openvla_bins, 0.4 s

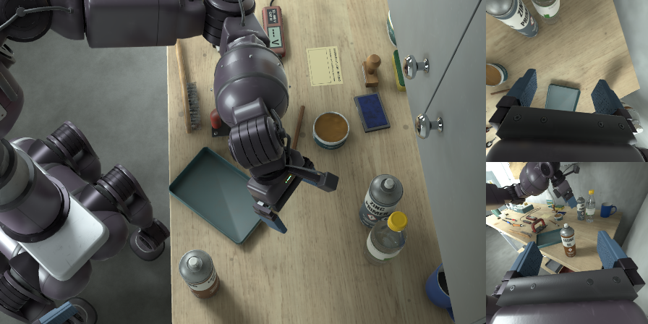R -242 269 892, 79 -55 28, 61 69 -39, 94. L 87 69 1027, 38 57 72, -58 76 -29, 94. Camera 1175, -5 -40 -91

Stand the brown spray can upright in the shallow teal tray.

128 128 128 128 128 128 255 62 147 108 135 134 160 255
